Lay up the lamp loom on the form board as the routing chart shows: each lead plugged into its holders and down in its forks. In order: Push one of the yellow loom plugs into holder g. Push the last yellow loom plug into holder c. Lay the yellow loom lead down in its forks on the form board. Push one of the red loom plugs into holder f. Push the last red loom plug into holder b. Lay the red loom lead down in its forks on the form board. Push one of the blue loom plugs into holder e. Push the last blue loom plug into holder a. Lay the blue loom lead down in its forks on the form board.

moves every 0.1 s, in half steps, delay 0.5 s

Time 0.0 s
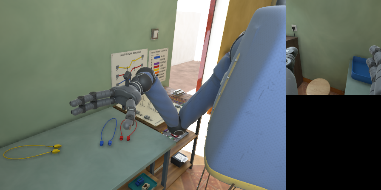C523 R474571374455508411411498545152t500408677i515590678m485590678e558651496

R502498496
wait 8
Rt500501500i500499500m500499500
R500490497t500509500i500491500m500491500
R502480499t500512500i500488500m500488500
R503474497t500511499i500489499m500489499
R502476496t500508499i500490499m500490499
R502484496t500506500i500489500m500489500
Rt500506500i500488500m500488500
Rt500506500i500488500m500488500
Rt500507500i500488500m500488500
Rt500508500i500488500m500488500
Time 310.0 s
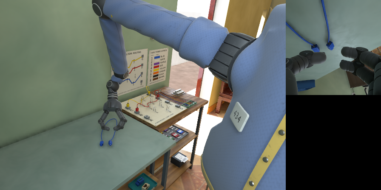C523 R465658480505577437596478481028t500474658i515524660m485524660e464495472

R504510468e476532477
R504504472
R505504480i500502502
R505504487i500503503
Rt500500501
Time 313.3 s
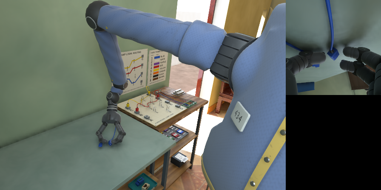C523 R464669469502577436596482481030t500474658i515528661m485525660e458506468

R504500500m500495500
Rt500503500i500494499m500495500
Rt500503500i500494499m500495500
Rm500495500
Rt500503500i500495500m500495500
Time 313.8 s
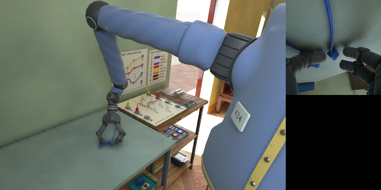C523 R464669469501577436597482481025t500476659i515527661m485522660e458506468

Rt500503500i500495500m500495500
Rt500504499i500495500m500495500
R501500498t500504499i500495500m500495500
Rt500504500i500499500m500495500
Rt500498500m500495500
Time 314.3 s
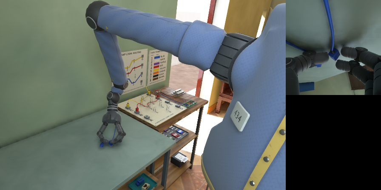C523 R464669470501577436597482481017t500480659i515523660m485515660e458506468

Rt500500499i500499500m500499499
Rt500503498i500496499m500498498
Rt500506497i500494498m500497497
Rt500507497i500492498m500496498
Rm500496498
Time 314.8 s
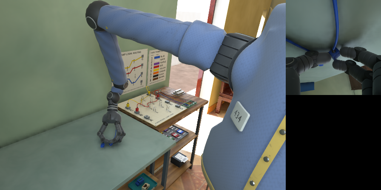C523 R464669470501577436597482481008t500484659i515522660m485508661e458506468

hold
Rt500506496
R503496499i500493499m500498500
R503490499
R504482500
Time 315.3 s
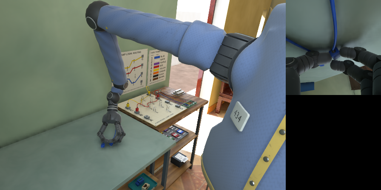C523 R464669469501577436597482481004t500486658i515520659m485503658e458506468

R506470501t500505497i500494499m500500501
R506466501t500504498i500495499m500502501
R504470500t500503498
R504480500
Rt500504497m500500501
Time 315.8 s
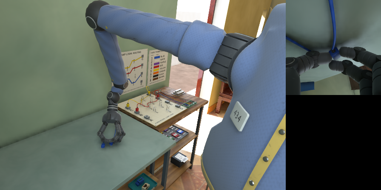C523 R464668470501577436597482481002t500486659i515520660m485501657e458505468

Rt500505497i500494499m500499500
hold
Rm500499499
Rt500506496
Ri500495498
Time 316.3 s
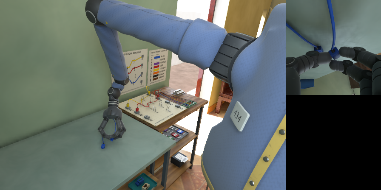C523 R465662470501577436597483481003t500485659i515520660m485503658e458500467

R505494503502500501500
R515484518510500506500
R529474535520498514500
R544460553532498521500
R556452567540498523500
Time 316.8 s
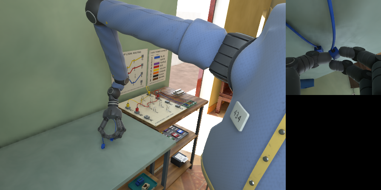C523 R465662470501576436597482481003t500485659i515519660m485502658e458500467

R559452573544496520500i500494498e498454471
R559458578544494520500t500507496
R562464581545494519500t500508495i500493497m500498499
R562472581543496518500
R562478581542496515500t500508495i500492498
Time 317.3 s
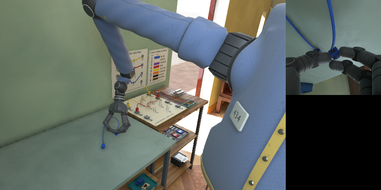C523 R471656480493586450598497480003t500485659i515519660m485502658e457493462

R565484583542496515500
R565490583541496512500
R567494584541496512500e526520552
R564494585541496509500
R564496585541498509500
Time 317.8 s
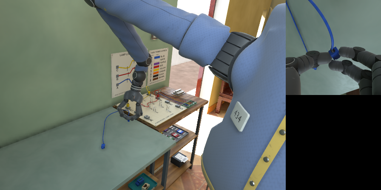C523 R487647503478596486597521489002t500486659i515519660m485501658e458483458

R564498585539498508500
R566498586537498507500
R564500585534498508500
R564504585531500506500
R565506588529500505500
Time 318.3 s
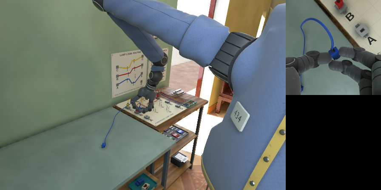C523 R505645530467591523594533505002t500486659i515519660m485501657e466488472

R562506589526500503500e569540572
R562508589523500504500e571538569
R563508587521500503500
R564510585521500503500
R561510583520500502500
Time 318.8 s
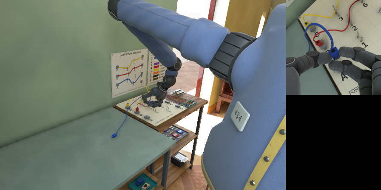C523 R522645554462579548592534517002t500486659i515519660m485501657e480498490

R556512580515500502500
R551514575512500502500
R550516570510502503500
R548518565506502501500
R545520563i500492497m500500501
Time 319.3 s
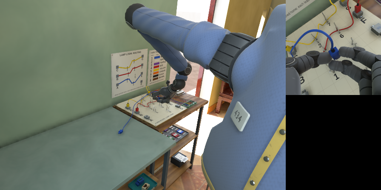C523 R536647576460569560592532524002t500486659i515519660m485501658e494505503

R540518555
R533514542
R522508526
R511502513
Rt500506496i500494498m500501501
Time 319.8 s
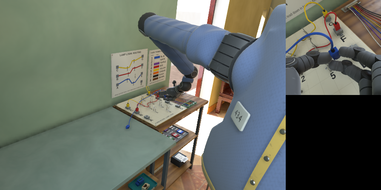C523 R550652596459564566591531526002t500486659i515519660m485501658e510514514

hold
hold
R504500498
R504502498501502503500
R506506497500502504500
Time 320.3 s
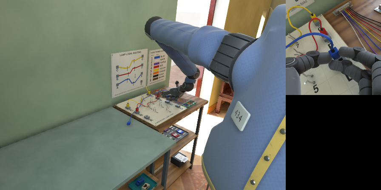C523 R555655604459563566591531526002t500486659i515519660m485501658e518519518

R509508496500502507500
R508506498
R504502498500502504500
R502500497
hold
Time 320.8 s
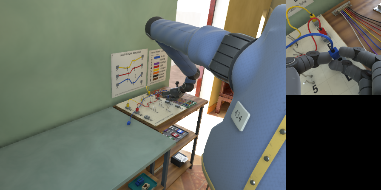C523 R556656604459563566591532525002t500486659i515519660m485501658e520519519

hold
hold
R504498498
R504500498
R502502497
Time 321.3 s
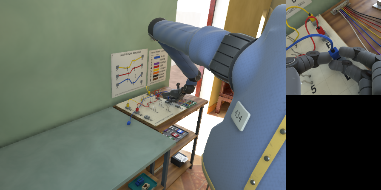C523 R557658604458561567590535524002t500486659i515519660m485501658e523520520

R502502497
R501502498
R503502499
R501502498
Rt500507495
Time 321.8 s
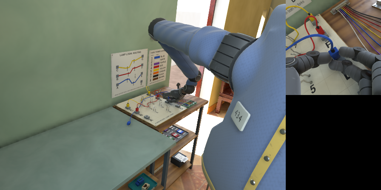C523 R557659604458561567590535524002t500486659i515519660m485501658e523520520

R501496498t500508494i500493497m500499499
hold
hold
Ri500493498
hold
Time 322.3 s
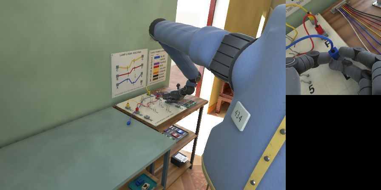C523 R557660604458561567590535524002t500485660i515519660m485501659e524521521

hold
R503498495t500507495m500501500
Rt500506496i500494499
R505500496t500507495i500494498
R504502498i500493498m500499500
Rt500508494i500492497
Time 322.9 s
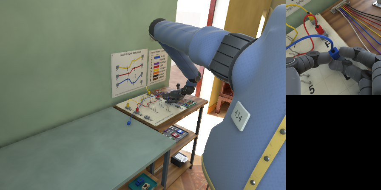C523 R557660604458561567590535524002t500486659i515519660m485501658e524521520

Rt500509494
hold
hold
R501498498
R501496498
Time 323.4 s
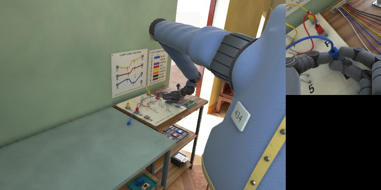C523 R557660604458561567590535524002t500485659i515519660m485501658e524521521

hold
R499496497
hold
R501496498t500508495m500501501
Rt500507495i500493498
Ri500494498m500501500
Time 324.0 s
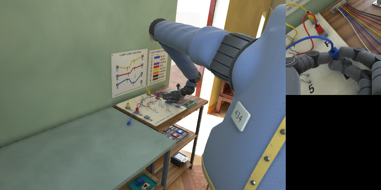C523 R557660604458562567590535524002t500486659i515519660m485501658e524521521

R501498498498500499500
R502498497493500496500
R502498497483500493500
R501498498475498488500t500506496
R501498498469498485500t500507495
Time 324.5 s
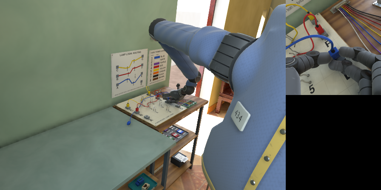C523 R557660604458562567590535524002t500486659i515519660m485501658e524521520

R502498497467500486500t500508495i500493498m500499500
R504498498465502485500t500509494i500492497m500498499
R504498498466500483500
R504498498466500483500i500491496
R504498498465500485500
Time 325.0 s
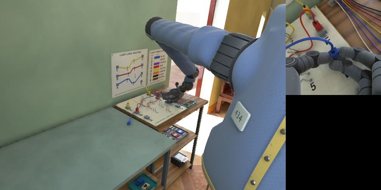C523 R556660604462573557592532520003t500485659i515520660m485502658e519519518

R504498498467500486500
R505498496480500491500
hold
hold
hold
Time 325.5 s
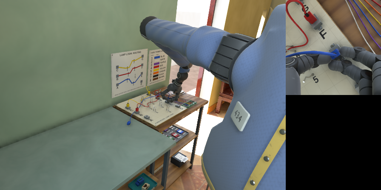C523 R557660604475592529597523510002t500486659i515521661m485500657e512519516

hold
hold
hold
hold
hold
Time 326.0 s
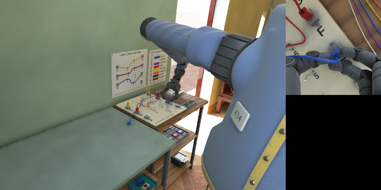C523 R557660603479596521598520509002t500486659i515521661m485500657e513520516

R501500498494502494500
R500500500488502489500
R498500499486500488500
R500500500488500489500
R499502502488500489500t500508496i500490496
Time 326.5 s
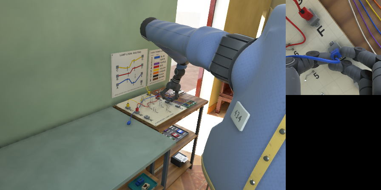C523 R557660603479596521598520509002t500486659i515521661m485500657e513520516

R499502502489500487500
hold
hold
hold
R502502497498502499500
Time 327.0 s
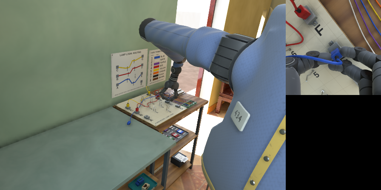C523 R556660604489599511599510507002t500486658i515521661m485500657e511521515

R501504498497502498500
R501504498495500497500
R501506498
R502504497498500499500
R502504497
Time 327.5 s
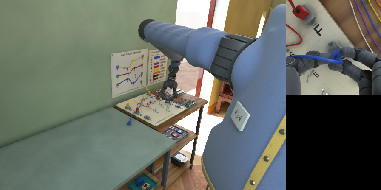C523 R556661604494599508600506506002t500486658i515521661m485500657e510522515

hold
hold
hold
R503504495
R503506495
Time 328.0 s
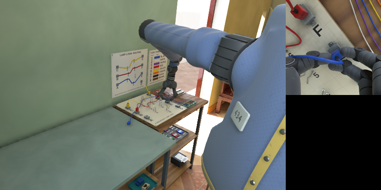C523 R556661605496600505600504506002t500486658i515521661m485500657e511523515

R503508495
hold
hold
hold
R503500495500500500500t500506497i500491497
R502498497t500505498i500492498m500501501
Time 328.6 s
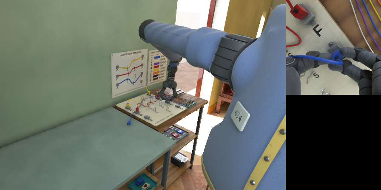C523 R556661604496600506600504506002t500486658i515521661m485500657e511523515

Rt500504498m500502501
R503498495500498500500i500493497
R505498496503492499500t500503499i500494498m500502501
R505498496505486499500
R506498494505480499500
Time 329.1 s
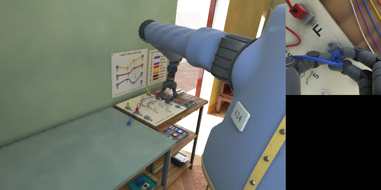C523 R556662604496600506600503506002t500486658i515521661m485500657e511523515

R506500494506476497500t500503499i500495498
R507500495506474497500
R507500495507474495500m500501501
R506500497507476495500t500503498
R504498498506482497500
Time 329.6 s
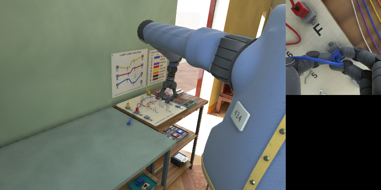C523 R556662604497600508599502514003t500486659i515520661m485503658e508524514

R502498497503490499500
hold
R504496498
hold
hold
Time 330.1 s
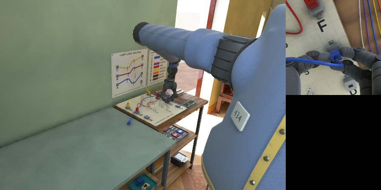C523 R557662604499599513594497535003t500486659i515519661m485503659e503526511

Rt500505498i500494498m500498499
R504498498t500508496i500492497m500496498
hold
hold
Rt500508495i500490496m500497498
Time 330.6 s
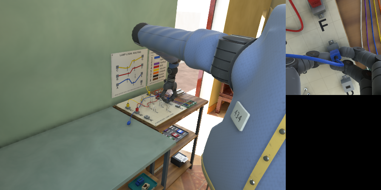C523 R558662604499599514592496539003t500486659i515519661m485503659e502527511

Rt500510494i500489495m500496497
Rt500511493i500488494m500495496
Rt500512493i500487494m500494497
Rt500514492i500486493m500494496
Rt500514491i500485492m500494496
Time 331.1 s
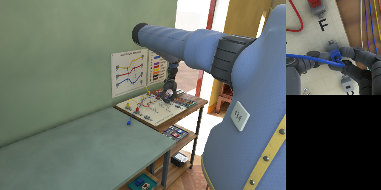C523 R558662604499599514592496539000t500487658i515519661m485501658e502527511

Rt500514491i500484492m500494496
hold
hold
R502498497
R501502498
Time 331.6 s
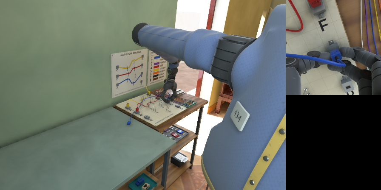C523 R558662604499599514592496538000t500488658i515519661m485499657e503527511

R501504498
R501504498
R501506498
R501508498
hold
Rt500513494
hold
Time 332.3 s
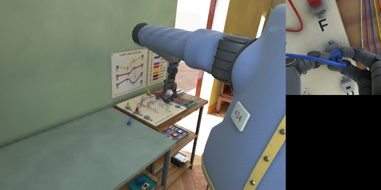C523 R558662604499599514592496538000t500488657i515519660m485499657e503527511

hold
R501508498500498496500
R501510498501500491500
R498510499499500490500
R498512499499500490500
hold
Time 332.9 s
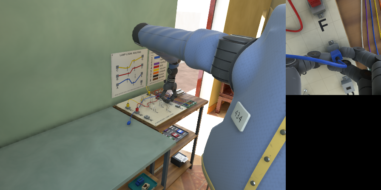C523 R558663604499599514592496538000t500489657i515519660m485498656e503527511

R501510498
hold
hold
hold
hold
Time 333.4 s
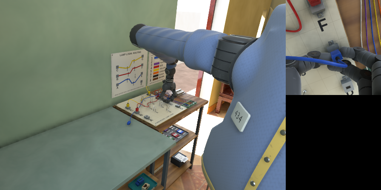C523 R557663604505599514592490538000t500489656i515519659m485498656e499529509

R502502497t500511496i500485494
R504498498t500508498i500488496m500498499
R504498498t500505499i500490496m500500501
R504498498t500504500i500491497m500501501
Rt500503500i500492497m500501501
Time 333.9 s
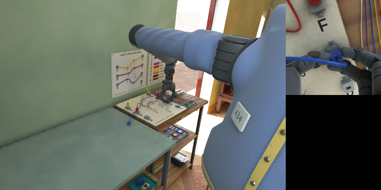C523 R557664604506599514592489538000t500489656i515519659m485498656e499529509

Rt500502500m500501501
R501496498i500493497m500501501
hold
hold
hold
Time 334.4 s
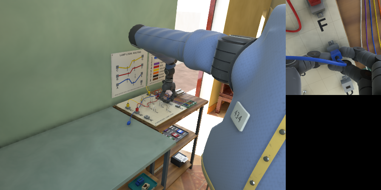C523 R557663604506599514592489538000t500488658i515519661m485500658e498529508

Ri500494497
R504498498t500501500i500497499
R504500498t500499500i500501500
Rt500498500i500502500m500502500
Rt500496500i500503500m500504500
